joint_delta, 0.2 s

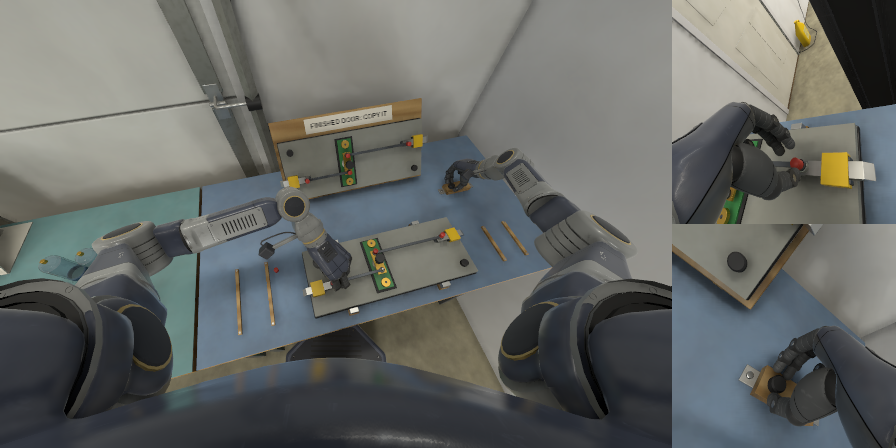R joints 45 65 -84 27 101 -41 -47, 646 -431 33, 0 0 -100, 97 26 0, 24, tips 15 27 124, 24 66 125, 7 65 126, -10 40 66, -21 40 59. L joints 37 55 -99 99 94 -74 -76, 274 11 98, -7 -6 -100, 70 70 -9, 22, tips 15 -29 125, 24 -65 125, 7 -65 125, -10 -40 66, -21 -39 59. Torso joints 697. Base. Head 0 60. Camera 101 -1 691, 50 0 -87, 0 -100 0

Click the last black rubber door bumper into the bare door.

R500500500500500500500491t500504500i500495500m500494499r500500499l500500500 L500500500500500500500501t500500500i501500500m500500500r500500500l499500500 B500500500 E500499
